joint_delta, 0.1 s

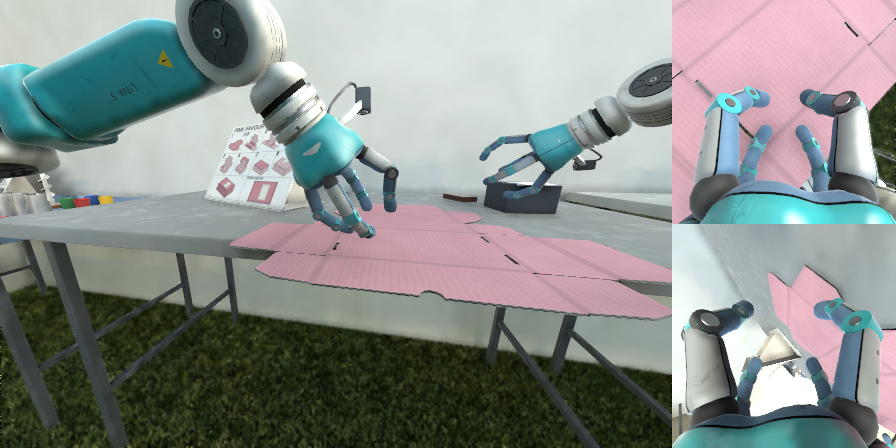R joints 66 47 -28 70 -96 56 51, 718 -237 100, 61 59 -53, -76 61 -21, 80, tips 0 -47 123, 46 0 123, 0 46 123, -46 0 123. L joints 75 46 -54 123 -117 72 1, 455 28 57, 37 -51 -78, -10 -86 51, 45, tips 0 30 123, 28 0 123, 0 -28 123, -28 0 123. Torso joints 261. Base. Head 10 14. Camera 172 17 117, 95 17 -25, 18 -98 0

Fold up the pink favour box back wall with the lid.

R507470520431542498496501t500500500i500500500m500500500r500500500 L527474481495543513437491t500495500i495500500m500505500r505500500 B500500500
